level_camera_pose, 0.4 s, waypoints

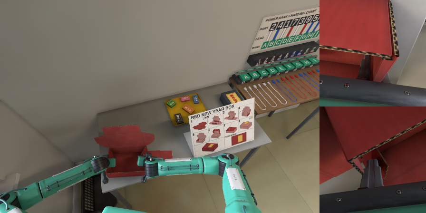R -149 1024 431, -30 74 60, -93 -36 -3, 0. L -364 1050 414, -2 90 44, -100 -1 -4, 9. Base. Camera 1872, -4 78 62, 100 5 0
R463756358470574560407464497000 L409763353498590544400499496009 B500500500

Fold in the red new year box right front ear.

R456756364474574562405470497000 L409764353499589545400500498005 B500501500
